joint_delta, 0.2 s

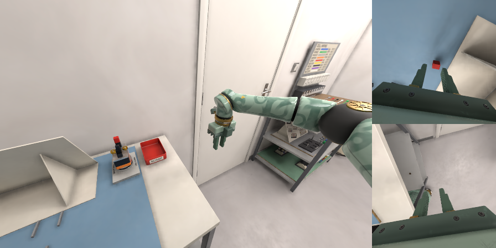R joints 110 34 -105 78 -111 101 -10, 582 -219 125, 0 0 -100, 36 -93 0, 27. L joints 128 101 -123 108 117 -105 -19, 341 536 61, 0 -1 -100, 88 48 0, 36. Torso joints 290. Base. Head -8 31. Camera 175 -12 498, 85 -12 -52, -14 -99 0

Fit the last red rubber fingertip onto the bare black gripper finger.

L499501500502494501501500 B500500500
